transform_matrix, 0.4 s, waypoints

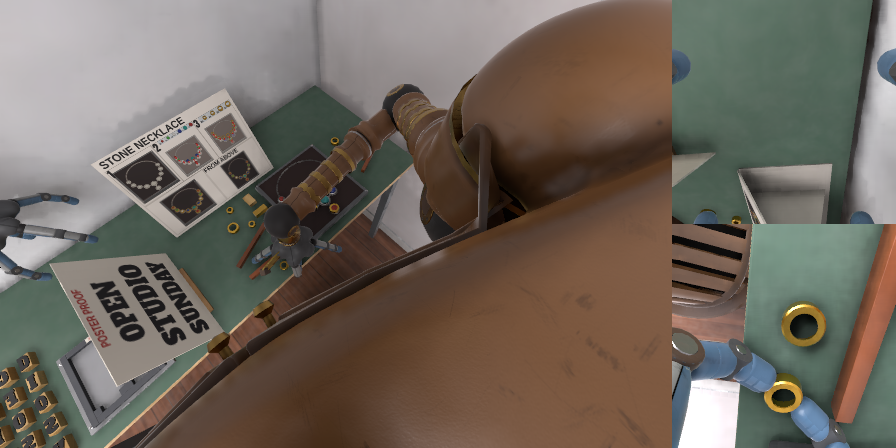R 347 -82 -1, 0 0 -100, 87 -50 0, 25, tips 0 -22 161, 140 0 163, 0 22 161, -137 0 165. L 737 418 167, 2 -20 -98, 68 72 -14, 190, tips 0 105 179, 105 0 179, 0 -105 179, -105 0 179. Base. Camera 83 -34 811, 31 -25 -92, -61 -79 0
right matrix: 0.495 0.869 0.000 0.347 0.869 -0.495 0.002 -0.082 0.002 -0.001 -1.000 -0.001; gripper: 0.025; thumb: 0.000 -0.022 0.161; index: 0.140 0.000 0.163; middle: 0.000 0.022 0.161; ring: -0.137 0.000 0.165
left matrix: -0.730 0.683 0.022 0.737 0.665 0.718 -0.205 0.418 -0.155 -0.135 -0.979 0.167; gripper: 0.190; thumb: 0.000 0.105 0.179; index: 0.105 0.000 0.179; middle: 0.000 -0.105 0.179; ring: -0.105 0.000 0.179
base: 0.000 0.000 0.000

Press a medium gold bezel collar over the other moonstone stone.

right matrix: 0.491 0.871 -0.002 0.347 0.871 -0.491 -0.001 -0.082 -0.002 -0.002 -1.000 0.005; gripper: 0.009; thumb: 0.000 -0.016 0.158; index: 0.131 0.000 0.169; middle: 0.000 0.013 0.156; ring: -0.127 0.000 0.172
left matrix: -0.731 0.683 0.021 0.737 0.665 0.718 -0.203 0.418 -0.154 -0.134 -0.979 0.168
